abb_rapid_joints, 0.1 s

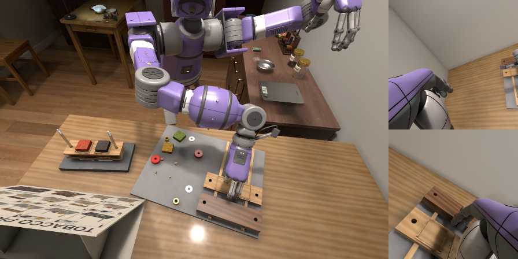R joints 126 7 -100 73 60 -89 104, 634 -1 874, 0 0 -100, 82 -57 0, 84, tips 15 -3 124, 24 96 125, 6 96 126, -10 40 66. L joints 160 66 -70 106 96 -110 40, 419 300 1215, 0 0 -100, -100 0 0, 96, tips 15 12 123, 21 -106 124, 4 -106 125, -13 -107 122. Torso joints 332. Base. Camera 837 -227 1438, -61 22 -76, 29 96 4
T_ROB_R: MoveAbsJ [126.2,7.0,-100.3,73.4,59.8,-89.4,103.7], vmax, fine, tool0;
T_ROB_R: g_MoveTo 83.9;
T_ROB_R: Set_thumb [14.6,-2.8,123.8];
T_ROB_R: Set_index [23.9,96.4,125.2];
T_ROB_R: Set_middle [6.0,95.8,125.8];
T_ROB_R: Set_ring [-9.9,40.1,65.7];
T_ROB_L: MoveAbsJ [160.1,66.4,-69.5,105.8,95.8,-109.9,40.4], vmax, fine, tool0;
T_ROB_L: g_MoveTo 96.0;
T_ROB_L: Set_thumb [15.1,12.0,123.1];
T_ROB_L: Set_index [21.1,-105.7,124.2];
T_ROB_L: Set_middle [4.0,-106.2,125.3];
T_ROB_L: Set_ring [-12.5,-106.9,121.5];
Set_torso [331.7];
Set_base [0.0,0.0,0.0];

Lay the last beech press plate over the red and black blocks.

T_ROB_R: MoveAbsJ [125.6,7.2,-100.5,73.7,59.3,-89.0,104.2], vmax, fine, tool0;
T_ROB_R: g_MoveTo 84.4;
T_ROB_R: Set_thumb [14.6,-3.0,123.8];
T_ROB_R: Set_index [23.8,96.7,126.0];
T_ROB_R: Set_middle [6.0,96.0,125.8];
T_ROB_R: Set_ring [-10.5,40.0,66.0];
Set_base [-0.2,0.0,0.0];
